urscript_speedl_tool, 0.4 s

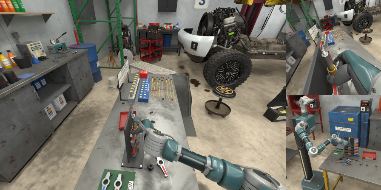R -40 503 455, -65 64 40, 51 -1 86, 27, tips 15 18 125, 15 76 126, 6 44 74, -10 40 66, -21 39 60. Base. Camera 1509, 0 55 84, 100 0 0

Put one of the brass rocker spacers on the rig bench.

speedl(in_tool([-0.001, -0.001, 0.001, 0.00, 0.00, 0.00]), a=5)
rq_move(199)
set_thumb([0.000, 0.009, 0.000])
set_index([0.000, -0.016, 0.000])
set_middle([0.000, 0.000, 0.000])
set_ring([0.000, 0.000, 0.000])
set_little([0.000, 0.000, 0.000])
set_base([0.000, 0.000, 0.000])
